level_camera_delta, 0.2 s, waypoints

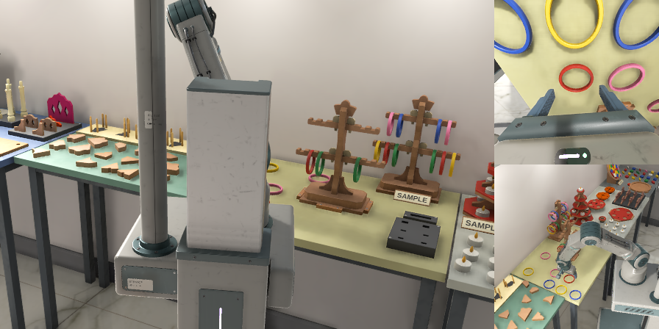R 59 646 1479, 32 94 -12, 33 0 94, 87. Base. Camera 692, 1 36 93, 100 -4 0

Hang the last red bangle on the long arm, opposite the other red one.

R501512500500500500500 B500500500
